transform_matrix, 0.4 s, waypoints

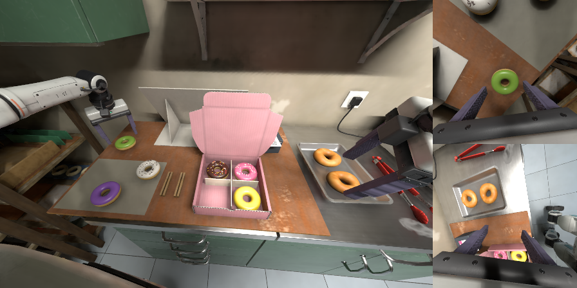R 432 -225 209, 25 5 -97, -96 16 -24, 93. L 530 578 69, 11 17 -98, -83 56 0, 101. Base. Head 16 42. Camera 150 23 483, 72 20 -67, 27 -96 0
right matrix: -0.141 -0.957 0.254 0.432 -0.986 0.158 0.049 -0.225 -0.087 -0.244 -0.966 0.209; gripper: 0.093
left matrix: -0.548 -0.829 0.111 0.530 -0.811 0.559 0.169 0.578 -0.202 0.003 -0.979 0.069; gripper: 0.101
base: 0.000 0.000 0.000
head: 0.275 0.732

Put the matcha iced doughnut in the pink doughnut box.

left matrix: -0.539 -0.834 0.117 0.529 -0.816 0.552 0.172 0.580 -0.208 -0.003 -0.978 0.030; gripper: 0.110
head: 0.273 0.733
